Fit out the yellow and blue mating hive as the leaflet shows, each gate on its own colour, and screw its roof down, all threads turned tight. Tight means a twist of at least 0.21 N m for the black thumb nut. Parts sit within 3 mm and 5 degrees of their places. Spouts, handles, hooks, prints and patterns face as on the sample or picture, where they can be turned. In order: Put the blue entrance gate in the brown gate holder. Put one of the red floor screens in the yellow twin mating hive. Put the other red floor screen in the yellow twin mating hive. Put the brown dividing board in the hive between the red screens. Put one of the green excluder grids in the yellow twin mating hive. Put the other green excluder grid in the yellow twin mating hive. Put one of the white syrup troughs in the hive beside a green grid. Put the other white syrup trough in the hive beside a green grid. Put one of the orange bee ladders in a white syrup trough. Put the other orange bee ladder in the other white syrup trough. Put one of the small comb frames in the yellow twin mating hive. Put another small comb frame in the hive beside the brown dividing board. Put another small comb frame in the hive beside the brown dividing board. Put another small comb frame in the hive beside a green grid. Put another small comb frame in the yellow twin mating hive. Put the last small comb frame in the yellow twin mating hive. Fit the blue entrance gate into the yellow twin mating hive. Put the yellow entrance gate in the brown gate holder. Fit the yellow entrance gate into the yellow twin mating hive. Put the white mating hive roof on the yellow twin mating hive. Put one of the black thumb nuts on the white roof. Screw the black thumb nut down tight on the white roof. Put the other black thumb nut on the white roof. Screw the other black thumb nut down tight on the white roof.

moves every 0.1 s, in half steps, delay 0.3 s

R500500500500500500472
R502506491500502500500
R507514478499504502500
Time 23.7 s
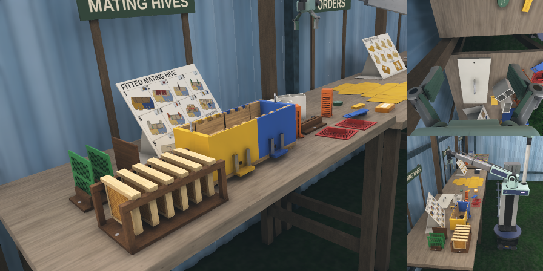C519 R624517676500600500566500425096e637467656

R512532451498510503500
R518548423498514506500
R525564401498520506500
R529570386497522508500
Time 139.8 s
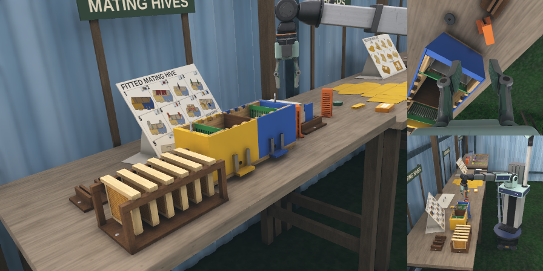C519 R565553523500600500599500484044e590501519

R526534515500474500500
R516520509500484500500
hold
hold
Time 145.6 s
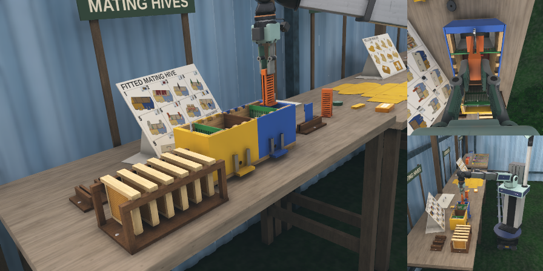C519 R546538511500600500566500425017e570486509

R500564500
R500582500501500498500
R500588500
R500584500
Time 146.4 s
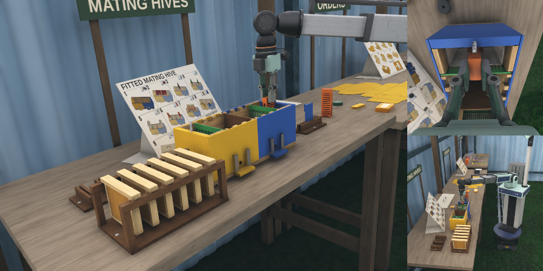C519 R546562512501600500566500425017e570508509

hold
hold
R500500500500500500513
hold
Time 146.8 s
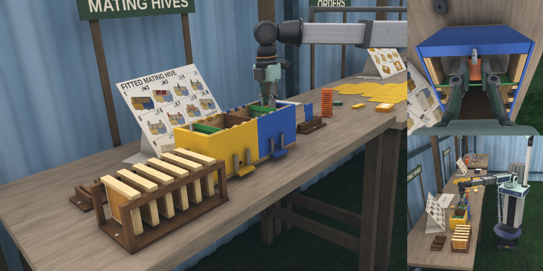C519 R546566512500600500566500425017e570512509

hold
hold
R500498500
R500484500
R502464501
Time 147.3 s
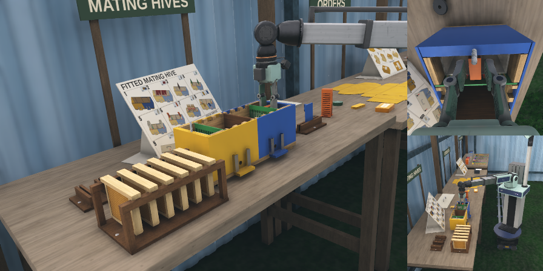C519 R546566512500600500566500425030e570512509

R512440511500506500500
R525426524500512500514
R549432547500524500500
R572448570500536500500
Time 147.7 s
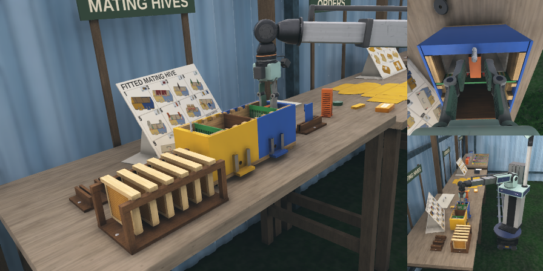C519 R546564512500600500566500425030e570510509

R590474586500544500500
R599496595500548500500
R600510596500550500500
R600516596500550500500
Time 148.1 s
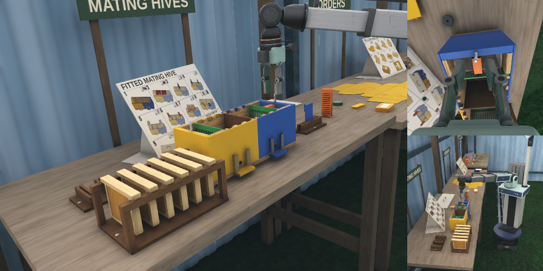C519 R552553518500600500557500418041e576500515

R600518596500550500500
R600518596500550500500
R602518597500550500500
R602518597501550498500
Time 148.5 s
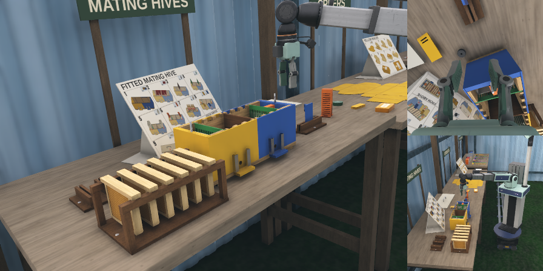C519 R571553536500600500528500404044e596501532

R602518597501550498500
R600518596501550498500
R600518596500552500500
R600518596502550501500
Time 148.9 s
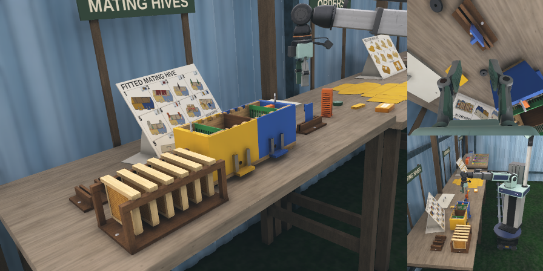C519 R585556550500600500503500400044e609504542

R599518595500550500500
R595516590501546498500
R577512574501538498500
R557510554501528498500
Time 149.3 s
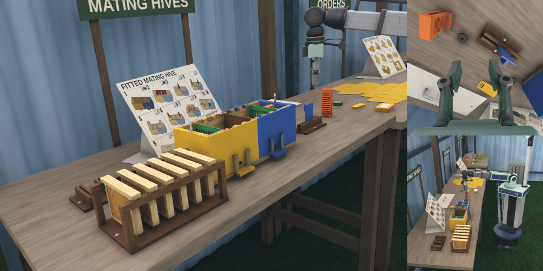C519 R602559567500600499474499404044e624506555

R531506531
R515502514501508498500
hold
R500500500
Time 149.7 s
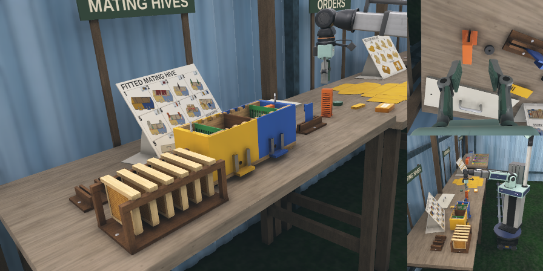C519 R616561580500600500452500412044e636509565

hold
hold
R500512500500502500500
R500528500499506502500
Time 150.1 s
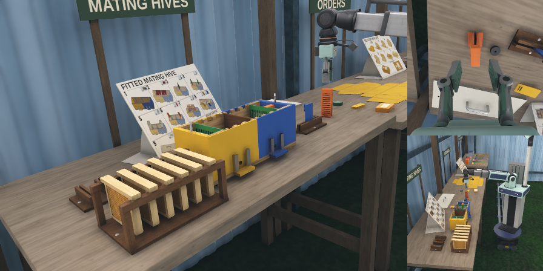C519 R618562581500600500449500414044e637509567

R499544502499508502500
R499550502
R499544502500504500500
R500534500
R500520500
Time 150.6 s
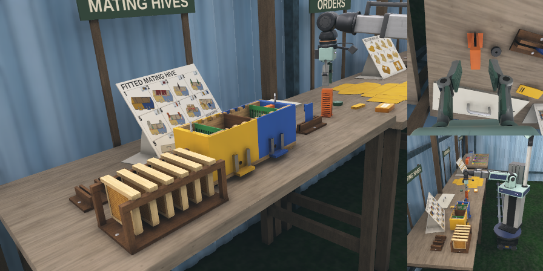C519 R618566582500600500446500416044e638514567

hold
hold
R500502500500500500460
R500502500500500500460
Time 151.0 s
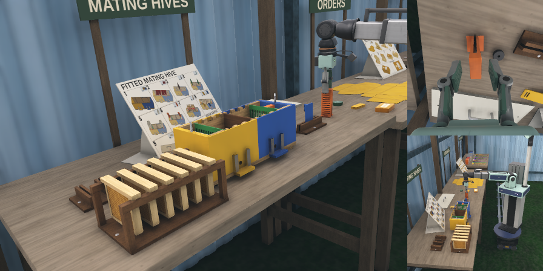C519 R618572582500600500445500416044e638517567

R500500500500500500460
R500500500500500500462
hold
hold
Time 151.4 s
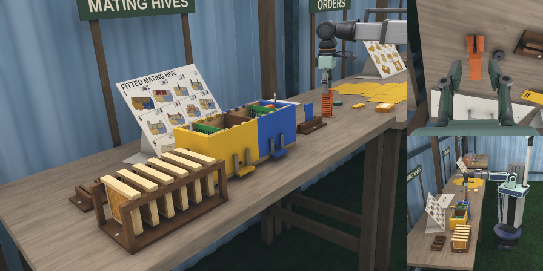C519 R617572582500600500445500416029e638518567

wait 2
R498484499
R495466496
R482442484500496500500
R465428466500490500500
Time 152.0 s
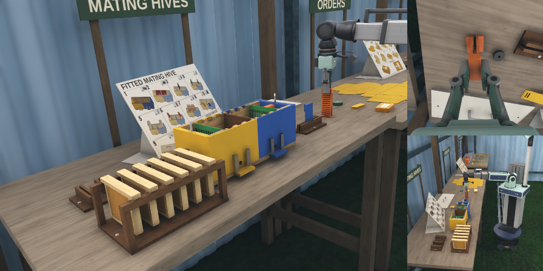C519 R617572582500600500445500416017e638518567

R443424446500482500500
R426424432500478500500
R416426422500476500500
R413428419500474500500
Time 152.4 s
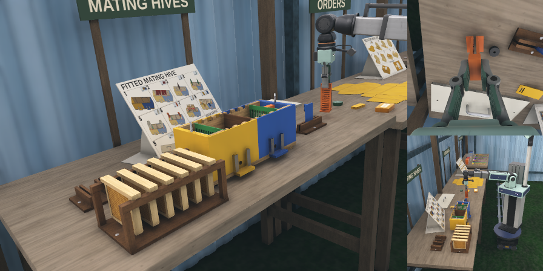C519 R615564580500600500447500415017e635511565

R412428418500474500500
R410432417500474500500
R408436415499474502500
R408442413499472502500
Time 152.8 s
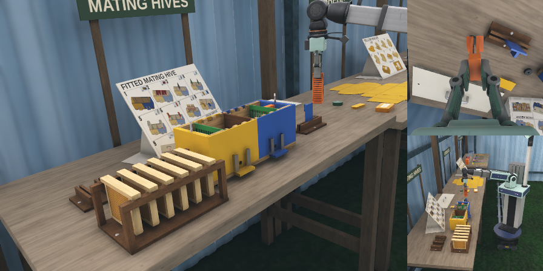C519 R600550566500600500460501408017e620498553

R405444413499472502500
R406446411500472500500
R404446412500472500500
R404446412500472500500
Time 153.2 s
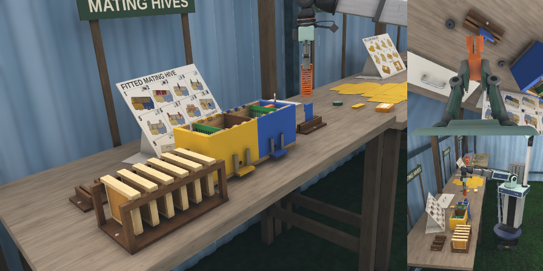C519 R585540552500600500475500403017e606489541

R404446412499472502500
R405450410497472500500
R403460409498472499500
R400474407500470500500
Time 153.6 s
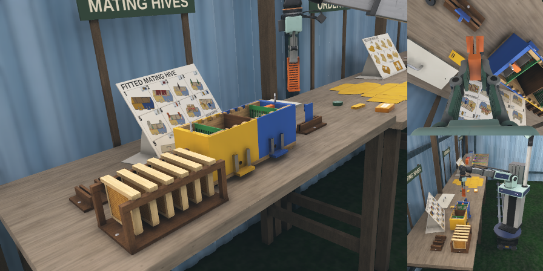C519 R571532539500600501489501401017e594482532

R399486405500470500500
R399496405499470502500
R397498404499470502500
R397500404499470502500
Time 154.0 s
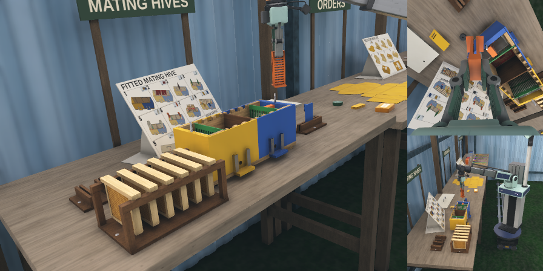C519 R555525523500600500506500400017e578476519

R397500404500470500500
R397502404500470500500
R397500404500470500500
R397500404500470500500
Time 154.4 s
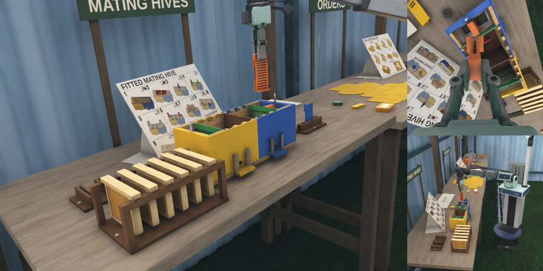C519 R536524505500600500525500403017e558474502

R396500406500470500500
R397502404499468502500
R396502406499468502500
R399500405499470502500
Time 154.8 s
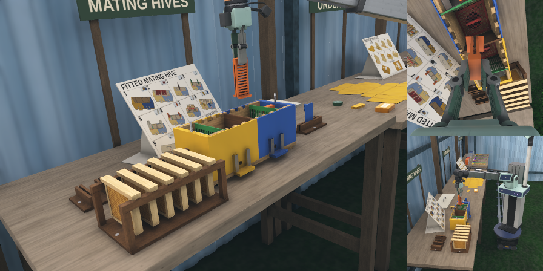C519 R521524491500600500540500408017e545474491

R404500412500472500500
R413500419500476500500
R436506442500482500500
R461508463499488502500
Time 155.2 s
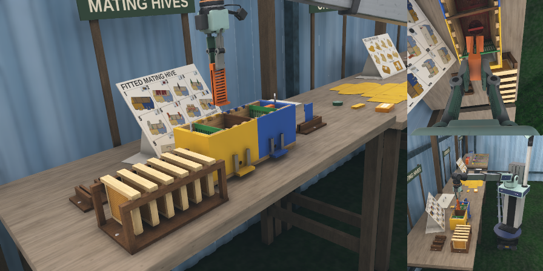C519 R504524475500600500556500417017e528474477

R483508482
R495504494
hold
hold
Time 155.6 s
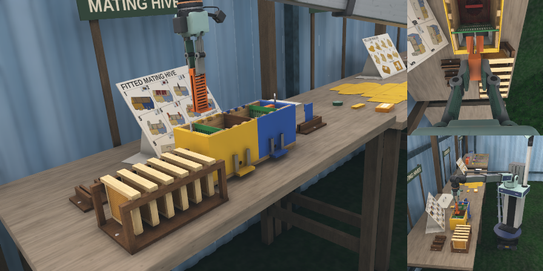C519 R491525464500600500565500424017e516474467

hold
R500514500
R500532500501500498500
R497556500
R497570500
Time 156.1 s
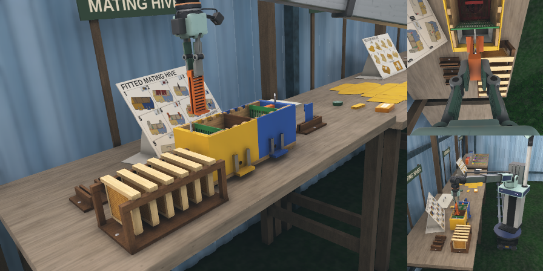C519 R491526463499600500566500425017e515475466

R500572500
R500568500
R500552500
R500544500
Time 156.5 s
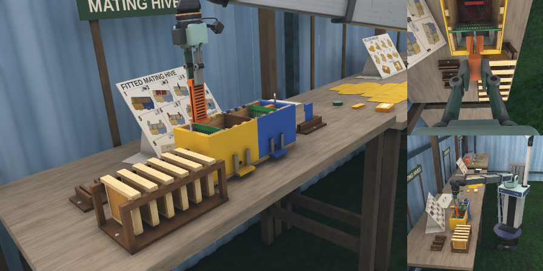C519 R490535463500600500566500425017e515484466

R500550500
R500564500
R500580500
R500590500
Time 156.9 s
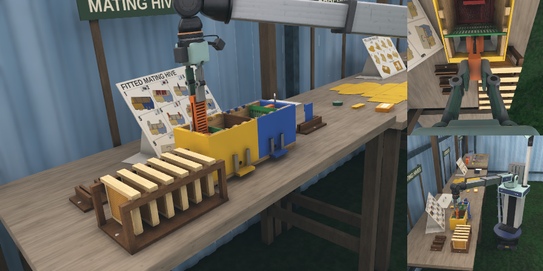C519 R490543463500600500566500425017e515490466

R500586500
R500572500
R500552500
R500534500
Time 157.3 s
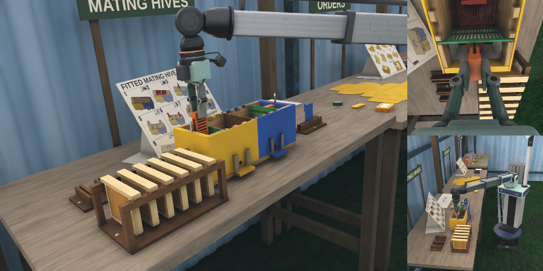C519 R491555463500600500566500425017e515501466

hold
hold
hold
hold
